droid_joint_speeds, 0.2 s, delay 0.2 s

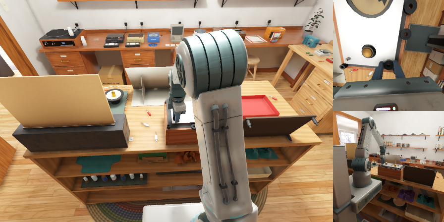R joints -22 25 -16 109 9 47 80, 520 74 172, 1 0 -100, -98 -20 -1, 28. Torso joints 601. Base. Head -3 45. Camera -6 147 736, 71 -4 -70, -5 -100 0

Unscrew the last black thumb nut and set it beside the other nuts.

[0.40, 0.00, 0.48, -0.03, -0.26, 0.04, -1.97, 1.00, 0.000, 0.000, 0.000, 0.00, 0.00, 0.00]
